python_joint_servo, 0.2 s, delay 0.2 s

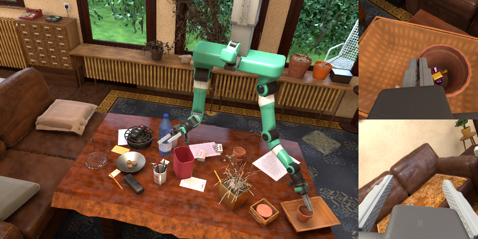R joints -8 0 123 -43 -43 70, 474 -249 418, 94 -34 -2, -29 -76 -58, 80. L joints 53 16 57 5 -23 -2, 319 608 89, 49 59 -64, 80 -60 6, 3. Torso joints 291. Base. Camera 1541 197 1417, -76 -26 -59, -36 93 5
right.servo_j([-0.136, -0.002, 2.145, -0.755, -0.749, 1.230])
right.gripper.move(0.080)
left.servo_j([0.924, 0.283, 0.993, 0.092, -0.402, -0.036])
left.gripper.move(0.003)
torso.move(0.291)
base.move(0.000, 0.000, 0.000)

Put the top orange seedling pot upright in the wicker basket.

right.servo_j([-0.137, -0.002, 2.144, -0.756, -0.749, 1.231])
left.servo_j([0.925, 0.299, 0.933, 0.104, -0.360, -0.049])
left.gripper.move(0.034)
